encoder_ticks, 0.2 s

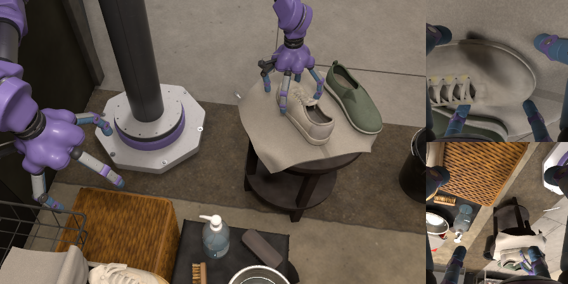R joints 32 3 69 150 128 4, 656 -224 800, -2 22 -98, -67 72 18, 175, tips 0 -97 179, 97 0 179, 0 97 179, -97 0 179. L joints -10 22 77 42 -65 58, 434 448 539, 23 1 -97, -67 -72 -17, 146, tips 0 82 179, 94 0 179, 0 -84 179, -82 0 179. Camera 1150 -99 1517, -53 19 -83, 35 94 -1
2412,2077,2831,3750,3502,2089,175,0,-97,179,97,0,179,0,97,179,-97,0,179,1938,2303,2927,2527,1314,2713,146,0,82,179,94,0,179,0,-84,179,-82,0,179

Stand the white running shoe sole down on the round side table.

2412,2077,2831,3750,3502,2089,175,0,-96,179,97,0,179,0,96,179,-97,0,179,1936,2304,2932,2528,1310,2716,151,0,88,179,89,0,179,0,-87,179,-87,0,179
